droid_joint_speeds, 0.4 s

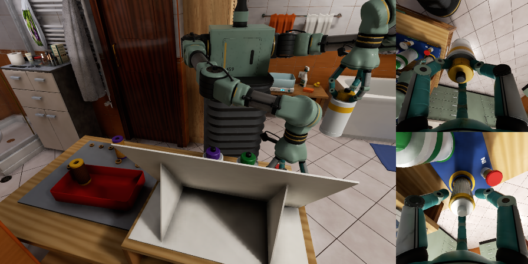R joints 84 -7 -92 53 -126 102 103, 567 86 132, 0 0 -100, -26 96 0, 57, tips 0 -37 146, 32 18 147, -31 18 146. L joints 103 57 -78 113 -127 140 130, 420 300 354, -1 0 -100, -56 83 0, 38, tips 0 25 146, 24 -15 146, -25 -13 146. Torso joints 433. Base. Camera 1042 -192 626, -83 0 -55, 1 100 -2

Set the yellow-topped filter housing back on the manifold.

[0.30, 0.23, 0.05, 0.43, 0.10, 0.25, 0.06, 0.57, 0.000, 0.000, 0.000, 0.000, 0.000, 0.000, -0.003, 0.002, 0.000, -0.04, -0.08, 0.04, -0.03, -0.01, -0.02, 0.12, 0.84, 0.000, 0.000, 0.000, 0.000, 0.000, 0.000, 0.000, 0.000, 0.000, 0.000, 0.000, 0.000, 0.000]
